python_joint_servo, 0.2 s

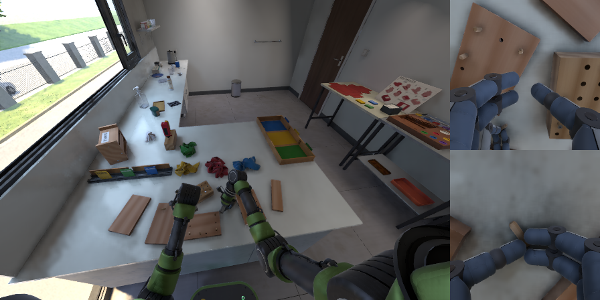R joints -12 17 79 37 -114 69, 514 -66 823, 0 0 -100, 68 -73 0, 0, tips 0 -8 130, 12 8 131, -12 6 131. L joints -20 1 119 -26 -89 -143, 486 124 935, 0 0 -100, 92 40 0, 13, tips 0 15 145, 12 -15 147, -12 -14 147. Torso joints 655. Base. Head -6 43. Camera 116 -8 1665, 72 -7 -69, -10 -99 0
right.servo_j([-0.210, 0.295, 1.382, 0.650, -1.985, 1.206])
right.gripper.move(0.000)
right.move_thumb(0.000, -0.008, 0.130)
right.move_index(0.012, 0.008, 0.131)
right.move_middle(-0.012, 0.006, 0.131)
left.servo_j([-0.353, 0.023, 2.068, -0.462, -1.552, -2.497])
left.gripper.move(0.013)
left.move_thumb(0.000, 0.015, 0.145)
left.move_index(0.012, -0.015, 0.147)
left.move_middle(-0.012, -0.014, 0.147)
torso.move(0.655)
base.move(0.000, 0.000, 0.000)
head.move(-0.103, 0.756)

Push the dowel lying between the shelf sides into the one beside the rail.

right.servo_j([-0.210, 0.295, 1.380, 0.650, -1.984, 1.206])
right.move_thumb(0.000, -0.006, 0.127)
right.move_index(0.012, 0.005, 0.129)
right.move_middle(-0.012, 0.006, 0.130)
left.move_thumb(0.000, 0.016, 0.146)
